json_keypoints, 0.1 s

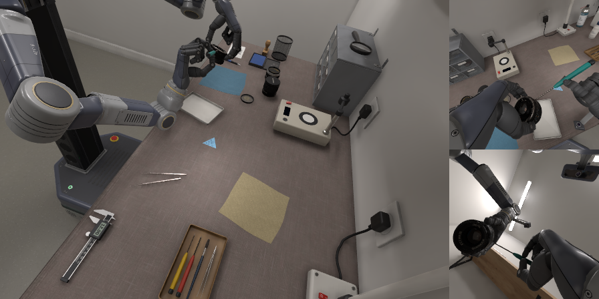R 513 10 266, 78 49 39, -57 28 77, 0, tips 18 35 107, 19 54 108, 7 45 64, -10 43 57, -22 42 52. L 496 107 219, -23 -36 -91, -97 0 25, 55, tips 15 -13 124, 24 -83 125, 6 -84 125, -10 -43 55, -22 -42 51. Camera 685 -605 596, -8 65 -75, 94 30 16
{"right": {"points": [419.6, -48.9, 219.1, 518.8, 6.9, 258.6, 507.4, 12.5, 274.0], "thumb": [17.8, 35.4, 106.9], "index": [18.8, 53.6, 108.4], "middle": [6.6, 44.6, 63.8], "ring": [-9.7, 43.0, 57.2], "little": [-22.1, 41.9, 51.8]}, "left": {"points": [523.6, 149.9, 327.9, 459.7, 107.2, 228.4, 532.2, 107.0, 210.0], "thumb": [15.4, -13.5, 124.4], "index": [23.7, -82.8, 125.2], "middle": [5.5, -83.6, 125.2], "ring": [-10.0, -43.3, 55.4], "little": [-21.9, -41.8, 50.7]}}

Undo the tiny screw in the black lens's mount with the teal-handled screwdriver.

{"right": {"points": [407.3, -42.5, 248.5, 518.3, 3.2, 257.4, 512.3, 10.2, 275.1], "thumb": [18.4, 40.2, 104.9], "index": [19.8, 48.2, 104.9], "middle": [6.5, 44.7, 63.6], "ring": [-9.8, 43.0, 57.2], "little": [-21.8, 41.9, 51.9]}, "left": {"points": [523.0, 150.0, 328.7, 466.5, 107.3, 227.4, 524.3, 107.1, 212.7], "thumb": [19.3, -55.5, 111.4], "index": [21.5, -61.9, 122.1], "middle": [5.8, -62.6, 119.5], "ring": [-10.2, -43.6, 55.2], "little": [-21.5, -41.8, 50.7]}}
